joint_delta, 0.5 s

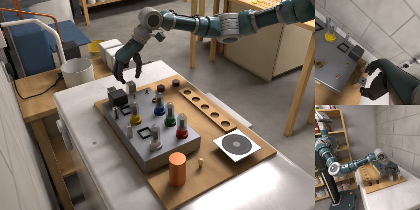R joints 47 46 -22 69 56 -71 -11, 664 -394 98, 1 0 -100, 98 17 1, 43, tips 15 18 124, 23 76 126, 6 76 125, -10 40 66, -21 39 60. Torso joints 712. Base. Camera 854 516 652, -25 -76 -60, -94 34 -4

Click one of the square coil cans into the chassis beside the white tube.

R475493501490496530495486t500507500i500492500m500492500r500501500l500499500 B500500500
